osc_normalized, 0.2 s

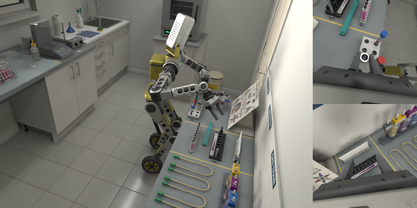R 419 -546 1050, 61 -35 -71, -50 -87 0, 64. L 315 -147 877, -8 -69 -72, -99 11 0, 25. Base. Camera 210 -1793 1886, -12 83 -55, 98 19 6

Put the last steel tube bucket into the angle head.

[0.000, 0.000, 0.000, 0.000, 0.000, 0.000, -0.17, 0.003, 0.001, 0.006, 0.000, 0.000, 0.000, 0.67, 0.000, 0.000, 0.000]
